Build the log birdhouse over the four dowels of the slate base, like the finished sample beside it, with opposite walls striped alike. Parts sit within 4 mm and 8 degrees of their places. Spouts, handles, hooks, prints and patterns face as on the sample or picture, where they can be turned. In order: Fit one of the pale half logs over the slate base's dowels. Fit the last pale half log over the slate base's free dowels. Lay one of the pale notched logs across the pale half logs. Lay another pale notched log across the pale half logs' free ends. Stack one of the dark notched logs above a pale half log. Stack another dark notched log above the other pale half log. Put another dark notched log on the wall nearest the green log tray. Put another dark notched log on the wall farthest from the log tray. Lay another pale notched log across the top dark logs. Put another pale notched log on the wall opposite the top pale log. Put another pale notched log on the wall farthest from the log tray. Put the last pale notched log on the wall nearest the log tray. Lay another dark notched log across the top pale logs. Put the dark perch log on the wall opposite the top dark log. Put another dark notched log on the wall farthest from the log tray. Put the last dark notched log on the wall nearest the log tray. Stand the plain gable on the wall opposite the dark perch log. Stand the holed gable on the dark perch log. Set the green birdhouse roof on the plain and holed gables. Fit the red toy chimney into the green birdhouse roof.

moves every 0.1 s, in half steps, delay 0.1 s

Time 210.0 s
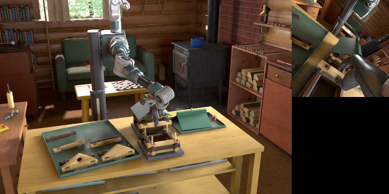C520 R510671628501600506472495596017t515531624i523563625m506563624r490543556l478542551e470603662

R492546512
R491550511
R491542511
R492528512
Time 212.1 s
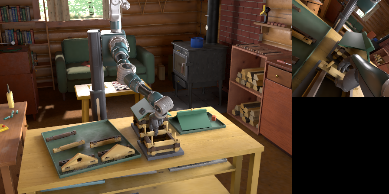C520 R509684628501600505473495596025t514527624i524567625m506567625r490541561l478540555e473613665

Rr500500502l501498503e508518505
R495494511r500500502
R495478511r500500502
R493460510500502500500r500500502l500501501
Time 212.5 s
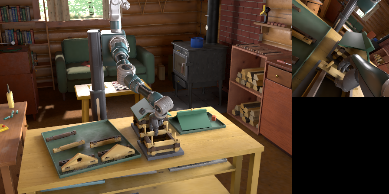C520 R509684628501600505473495596026t514526624i524567625m506567625r490541563l479538558e472615665

R488450511500506500500r500500502e476476489
R482452512500508500500r500500502l500501501e469480489
R481458511500512500500l500500501e469490492
R478464512500514500500e464494496
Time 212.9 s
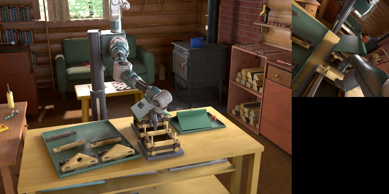C520 R508675628501600505476495597026t514526624i524567625m506567625r490540565l479539559e467609663

R476470511500516500500e463498498
R470472509498520499500e456510498
R465476506498526499500e451516502
R460482503500530500500e452518507
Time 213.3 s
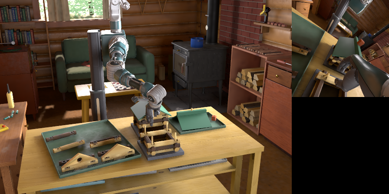C520 R503669627502600504488496599026t514526624i524567625m506567625r490540566l478539559e458609662

R458488502500532500500
R457496501500534500500
R452500500500536500500
R449504498500538500500
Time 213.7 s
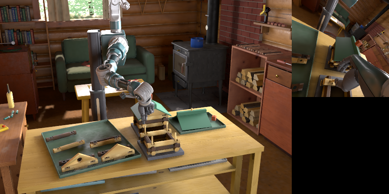C520 R494666626503600504511496599026t514526624i524567625m506567625r490540566l478539559e445614664

R449506498500540500500
R446508498499540502500
R448508500499540502500
R448506500500540500500
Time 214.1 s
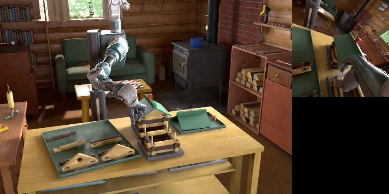C520 R482667625503600503539496592026t514526624i524567625m506567625r490540566l478539559e433620669

R449506498500540500500
R447508497499538502500
R447508497499538502500
R446508498500540500500
